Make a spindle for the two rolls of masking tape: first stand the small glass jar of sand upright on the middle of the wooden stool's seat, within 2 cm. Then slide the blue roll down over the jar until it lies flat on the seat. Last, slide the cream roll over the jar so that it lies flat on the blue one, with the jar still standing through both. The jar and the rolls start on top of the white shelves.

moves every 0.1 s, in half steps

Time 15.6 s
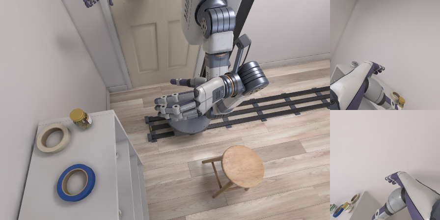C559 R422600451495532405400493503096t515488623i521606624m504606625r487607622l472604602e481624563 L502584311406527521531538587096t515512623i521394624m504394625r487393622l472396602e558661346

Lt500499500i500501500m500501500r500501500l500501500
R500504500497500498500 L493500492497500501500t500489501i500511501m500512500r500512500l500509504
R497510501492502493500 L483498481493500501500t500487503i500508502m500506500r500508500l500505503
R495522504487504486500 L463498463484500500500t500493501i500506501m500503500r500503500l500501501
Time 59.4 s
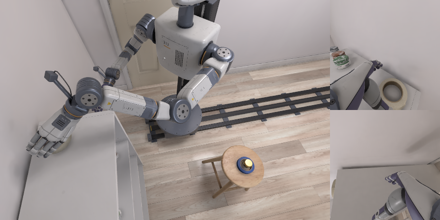C559 R407694372524475406429561465096t515488623i521606624m504606625r487607622l472604602e438703504 L404627301438578513537514592096t515526615i521380615m504379617r488379613l472384593e511641330

L482524504t500499500m500501500r500501501l500499500e494494503
L467540509498498495500t500499501i500501501e494482503
L459552512497498494500t500498502i500503502m500503502r500502502l500501501e490480506
L461560513498498492500t500497502i500502501m500501501r500502501e492484507
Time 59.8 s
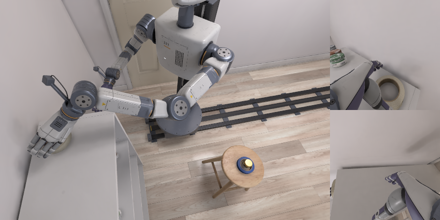C559 R407695373524475406429561465096t515488623i521606624m504606625r487607622l472604602e438703504 L398636303442580511537514592096t515524616i521382617m504381618r488381614l472384593e509639331

L470558508t500499501i500503502m500503502r500503502l500502502e494490503
L482546504t500499501i500501500m500501500r500502501e502492497
L490536501t500496501i500503501m500502500e506496494
L497520501t500499501i500499500m500499500e503498495
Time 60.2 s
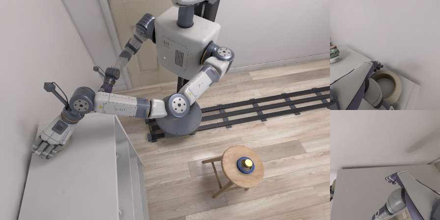C559 R407694372524475406429561465096t515488623i521606624m504606625r487607622l472604602e438703504 L394644304443581511537514592096t515521618i521385618m504383618r488383616l472386595e509637332

Lt500497501i500501501m500501501e502500497
Lt500493502i500504502m500503501
L500500500t500498501i500506504m500507504r500506504l500506504
Lt500492505i500509506m500511506r500512506l500511508
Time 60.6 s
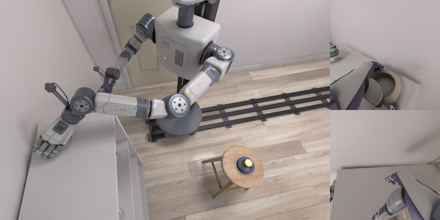C559 R407694372524475406429561465096t515488623i521606624m504606625r487607622l472604602e438703504 L394645304443581511537514592096t515517620i521388621m504388621r488386618l472390598e509637331

L500500500i500510505m500510505r500512505l500510507
Lt500493504i500513504m500511503r500512502l500509506
Lt500496500i500501500m500501499r500502501l500502501
Lt498489502i499499499m500499499
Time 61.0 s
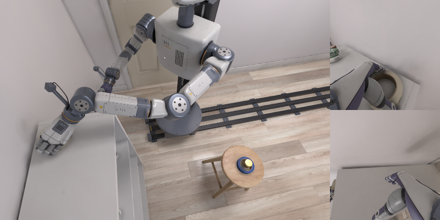C559 R407694373524475406429561465096t515488623i521606624m504606625r487607622l472604602e438703504 L394645304442581511537514592096t516515621i521397625m504393624r488396621l472399604e509637331

Lt498483503i499500499m500499499r500498500
Lt499487503i499502500m500502500r500502501
Lt500488503i499504501m500504501l500501501
hold
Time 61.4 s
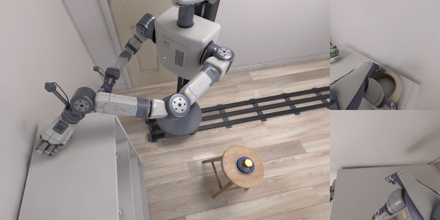C559 R407694373524475406429561465096t515488623i521606624m504606625r487607622l472604602e438703504 L394645304442581511537514592096t515512622i521396625m504392623r487395622l472398603e509637331

hold
L503486499
L511466497
L533442493
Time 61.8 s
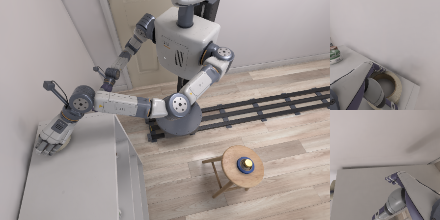C559 R407694372524475406429561465096t515488623i521606624m504606625r487607622l472604602e438703504 L395642304443581511537514592096t515511623i521400626m504391624r487394622l472399604e510636331

L559426492t499489502i500497499m501505501
L589424488e568478453
L605436485e579482448
L614450484
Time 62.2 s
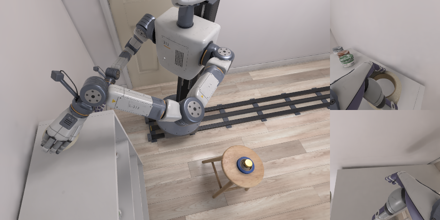C559 R407694373524475406429561465096t515488623i521606624m504606625r487607622l472604602e438703504 L409629302442581510536514592096t515510623i521400626m504391624r487394622l472399604e521632323

L617458483
L620466482
L622470483t499491502i499498499m501507501r501505501
L622476483
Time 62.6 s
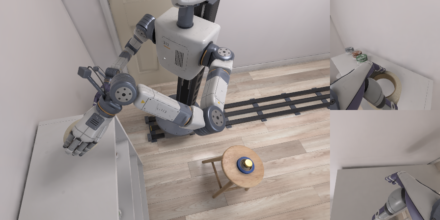C559 R407694372524475406429561465096t515488623i521606624m504606625r487607622l472604602e438703504 L435621298442581510536514592096t515511622i521400626m504391624r487394622l472399604e539634315

L622480483t499489503e600506476
L623492481e609510481
L624502480
L622522479
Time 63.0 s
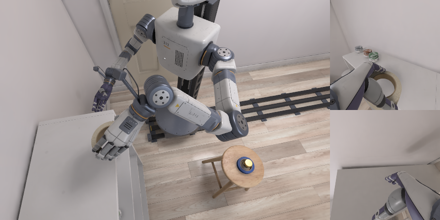C559 R407694373524475406429561465096t515488623i521606624m504606625r487607622l472604602e438703504 L459620294442581510536514592096t515511623i521401626m504391624r487394622l472399604e559636311

L616536478
L604558478
L595572477
L583590478t498489502i499496499m501508502r501506502
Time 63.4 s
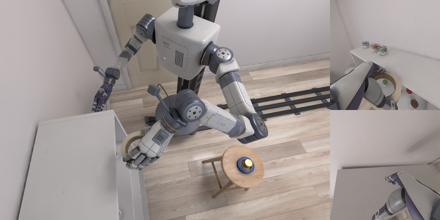C559 R407694372524475406429561465096t515488623i521606624m504606625r487607622l472604602e438703504 L479632290442581510536514592096t515511623i521400626m504391624r487394621l472399604e581645312

L573596479e607540534
L562606480e598532538
L552610481i500499500
L542616482
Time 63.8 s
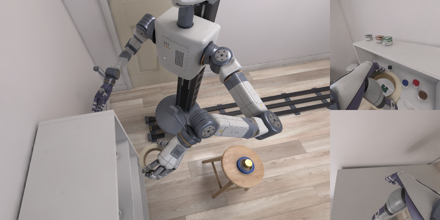C559 R407694373524475406429561465096t515488623i521606624m504606625r487607622l472604602e438703504 L490652286442581511537514592096t515510623i520397625m504390624r487393622l472399604e600652319

L535618483t497490502i500505501m501507501r501505501
L530620483
L526620482
L522624485t499490502i500500501m501508501r501506502
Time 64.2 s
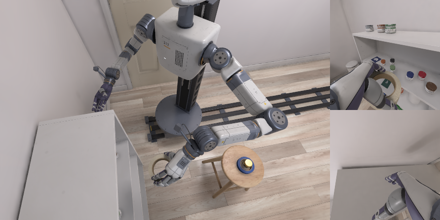C559 R407694372524475406429561465096t515488623i521606624m504606625r487607622l472604602e438703504 L496676283443581511537514592096t514511623i520401626m504390624r487393621l472399604e610656326

L518622485
L518624487501498498500e512522516
L521622487500496500500e510522515
L526622490500494500500
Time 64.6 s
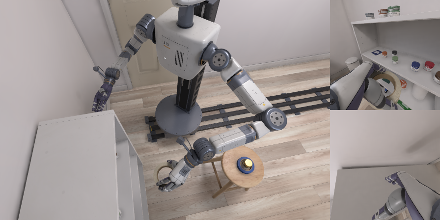C559 R407694372524475406429561465096t515488623i521606624m504606625r487607622l472604602e438703504 L500700280442581510535514593096t514510623i521401626m504391624r487393622l472399604e613661329

L532620492500492500500
L540616495500490500500
L545614498498488499500
L555610501498484499500
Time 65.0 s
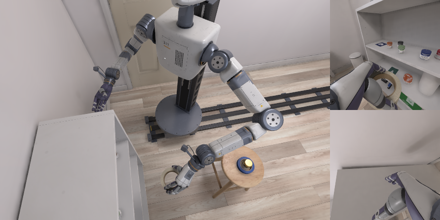C559 R407694372524475406429561465096t515488623i521606624m504606625r487607622l472604602e438703504 L506720279442581507530514594096t514510623i521401626m504391624r487393622l472399604e615667334

L563604503500480500500
L576598508500474500500
L584592513500470500500
L593582518500466500500t499491502r501507502
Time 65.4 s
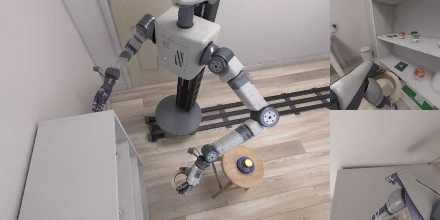C559 R407694372524475406429561465096t515488623i521606624m504606625r487607622l472604602e438703504 L522741280442581496512514598096t514510623i521401626m504391624r487393622l472399604e620677344

L598570521500464500500e534544583
L607558525499462497500
L610546529499460497500
L613534531501458498500
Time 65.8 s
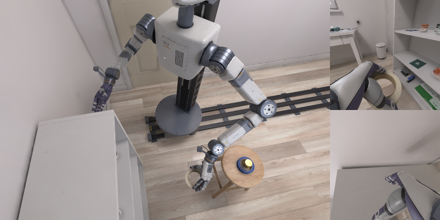C559 R407694372524475406429561465096t515488623i521606624m504606625r487607622l472604602e438703504 L543752284445582481487514598096t514511623i521401626m504391624r487393622l472399604e627684361

L610524532500456500500
L609514531498458499500e525514594
L607508534498458499500e521508590
L608500533500458500500e519500584
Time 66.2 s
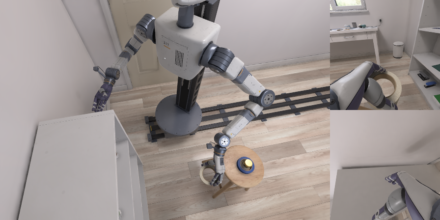C559 R407694372524475406429561465096t515488623i521606624m504606625r487607622l472604602e438703504 L565754290453581466460514590096t514511623i521401626m504391624r487394622l472399604e632687379

L605496533500458500500e513500583
L605496533500458500500e509498578
L602496534500458500500e505498574
L605496533500458500500t500491502i499499499m502508501e502498570
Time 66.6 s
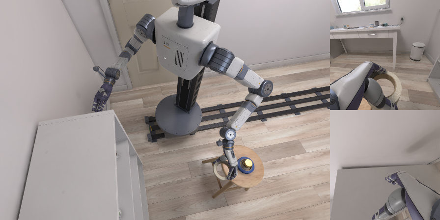C559 R407694372524475406429561465096t515488623i521606624m504606625r487607622l472604602e438703504 L586753296464581455436514576096t514511623i521401626m504391624r487394622l472399604e635687395

L603496532500458500500e496500564
L605500533501458498500e494500561
L603504532499458497500e491502552
L603508532498458499500e490504547
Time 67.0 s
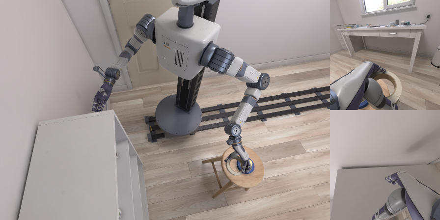C559 R407694372524475406429561465096t515488623i521606624m504606625r487607622l472604602e438703504 L607753301478581446418514555096t516511623i520402627m504391624r487394622l472399604e634686407

L604510531500458500500e487508541
L605518533500458500500e482512536
L603528532500458500500e480518528
L594544529500462500500e475526516
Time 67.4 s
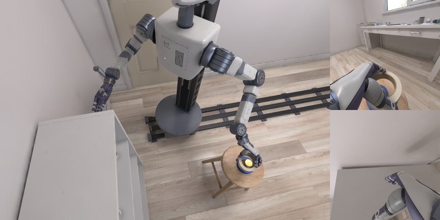C559 R407694373524475406429561465096t515488623i521606624m504606625r487607622l472604602e438703504 L627758307494581442406514530096t516511623i520402627m504391624r487394622l472399604e631688414

L581554523500466500500e472532505
L551554515501478498500e474530497
L526544507501488498500e481524494
L506526501e490514494
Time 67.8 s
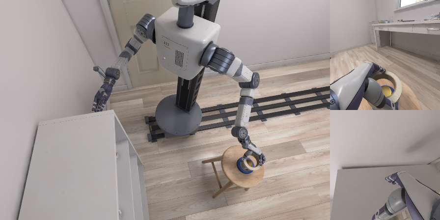C559 R407694372524475406429561465096t515488623i521606624m504606625r487607622l472604602e438703504 L637767310502581442403514517096t516511623i520402627m504391624r487394622l472399604e626694414

hold
Lt498490502i499497499
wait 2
L500500500
L500502500497500501500
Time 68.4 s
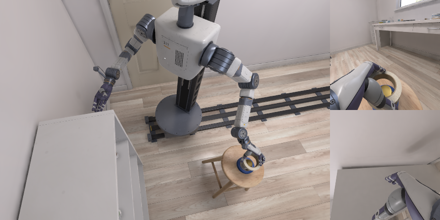C559 R407694372524475406429561465096t515488623i521606624m504606625r487607622l472604602e438703504 L637768310502581442403514517096t515511623i520402626m504391624r487394622l472399604e626695414

L500512500495500502500
L500524500493502501500
L502540501492502502500
L503550499490502501500
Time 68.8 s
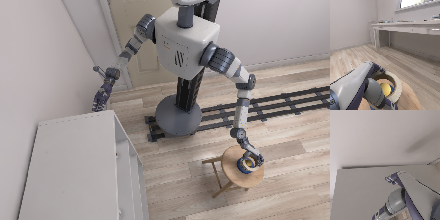C559 R407694372524475406429561465096t515488623i521606624m504606625r487607622l472604602e438703504 L637773310500578438403514518096t515511623i520402626m504391624r487394622l472399604e623698414

L502558501490500501500
L500558500490500501500e442548497
L499552502e438546500
L499544502497500501500e440542501
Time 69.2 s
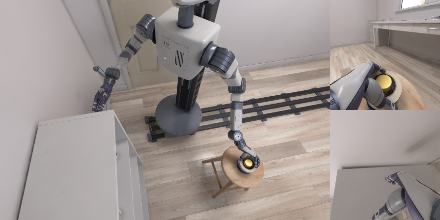C559 R407694372524475406429561465096t515488623i521606624m504606625r487607622l472604602e438703504 L637783309499575434402514517096t515511623i520402626m504391624r487394622l472399604e613706414

L499532502498500499500e454530497
L500524500t498493502i499499500m501506501r501505501e465522497
L500512500t499498501i500499500m500502501r500502500
L500504500500500500500t500501500m500499499r500499499l500499500
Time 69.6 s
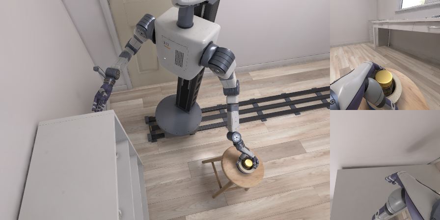C559 R407694372524475406429561465096t515488623i521606624m504606625r487607622l472604602e438703504 L637788309500575433403515517096t515513622i520401626m504390625r487393622l472399604e605711413

Lt500501500i500497499m500497498r500497498l500498499
Lt500503499i500495498m500495497r500495498l500496497
Lt500512493i500483492m500487491r501490494l500490494
Lt499512492i500481490m500491493r500491494
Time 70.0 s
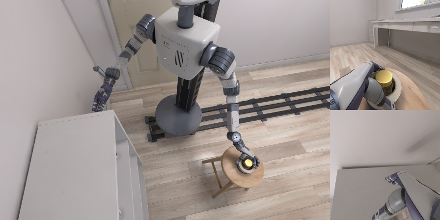C559 R407694372524475406429561465096t515488623i521606624m504606625r487607622l472604602e438703504 L637788310499575433403515517096t515523618i520392623m504381618r488385617l472394601e605711414

Lt500505496i500488493m500498498r500496497l500493495
Li501496497m500504503l500496497
Lt500498501i501500500m500504503l500496497
Lt500498500
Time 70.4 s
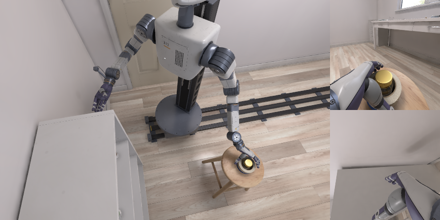C559 R407694372524475406429561465096t515488623i521606624m504606625r487607622l472604602e438703504 L637788309499575433403515517096t515524617i521384618m504383619r487383616l473388597e606711414

Ll499497498
Lt500499500
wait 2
L501486503t500501500i500499499r500499500l500499499
L502470505t499503498i500498498m500498498r500498499l500497498
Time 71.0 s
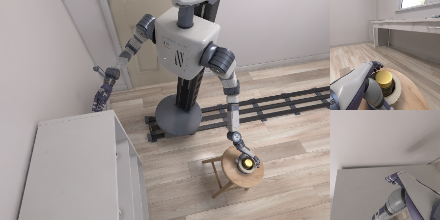C559 R407694372524475406429561465096t515488623i521606624m504606625r487607622l472604602e438703504 L637786310499575433403515517096t515523617i521384618m504383619r487382615l472387596e606710414

L503446511
L504428518i500498499r500498498l500497498
L505414528501500503500t501501499e546448553
L507412541500500504500e550438558
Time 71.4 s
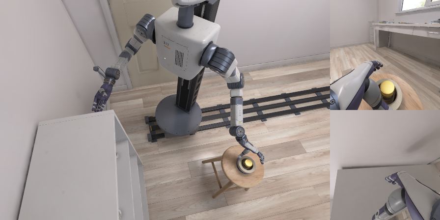C559 R407694372524475406429561465096t515488623i521606624m504606625r487607622l472604602e438703504 L638772314499575434402514517096t515525615i521382617m504381617r487380614l472385594e612704422

L510410551501500507500
L512412557501500507500
L512418557501502507500
L508428551502502505500e529428555
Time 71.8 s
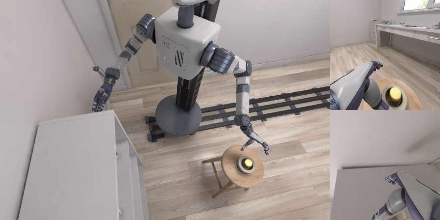C559 R407694373524475406429561465096t515488623i521606624m504606625r487607622l472604602e438703504 L640756325495575434402509517096t515525615i521381617m504381617r487380613l472385594e620690434

L508446539500500504500e521442539
L504464525
L502482513499500502500
hold
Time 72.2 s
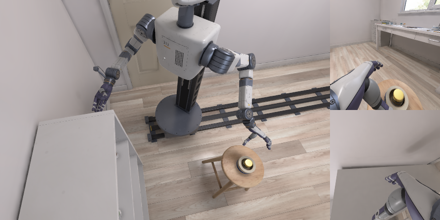C559 R407694373524475406429561465096t515488623i521606624m504606625r487607622l472604602e438703504 L640749329494575434402507517096t515525615i521381617m504381617r487380613l472385594e623682440

hold
hold
hold
hold
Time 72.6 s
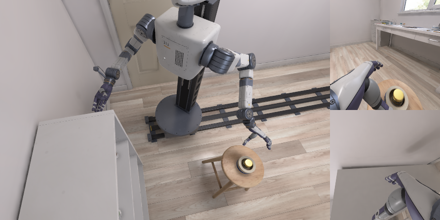C559 R407694372524475406429561465096t515488623i521606624m504606625r487607622l472604602e438703504 L641749329494575434402507517096t515525615i521381617m504381617r487380613l472385594e623682440

hold
hold
hold
hold
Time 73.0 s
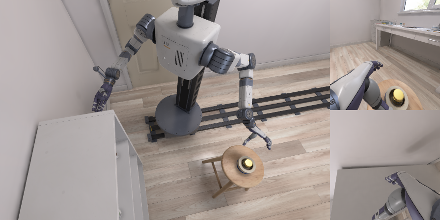C559 R407694372524475406429561465096t515488623i521606624m504606625r487607622l472604602e438703504 L641749329494575434402507517096t515525615i521381617m504381617r487380613l472385594e623682440

done
